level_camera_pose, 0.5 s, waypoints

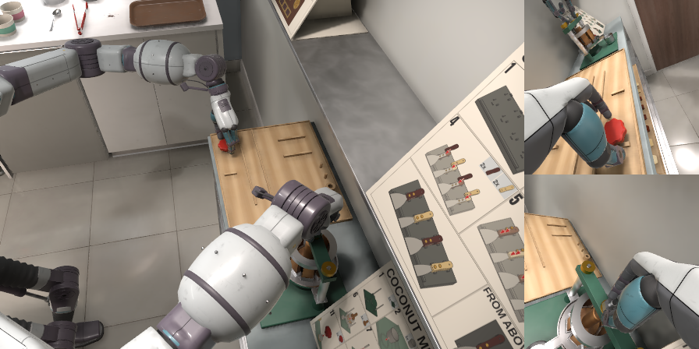R 139 806 527, 1 100 1, 67 -1 74, 11, tips 21 35 154, 23 80 155, 9 54 92. L -108 985 991, 1 100 -2, -50 2 86, 40, tips 21 -17 153, 21 -99 155, 9 -55 93. Base. Camera 1027, 1 76 65, 100 -2 0
R535702382501600501567499574011t500500500i500500500m500500500 L473746498501600498450502586040t500500500i500500500m500500500 B500500500

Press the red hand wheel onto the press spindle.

R535702382501600501567499574000t502522494i503478493m500500496 L473747498501600498450502586040
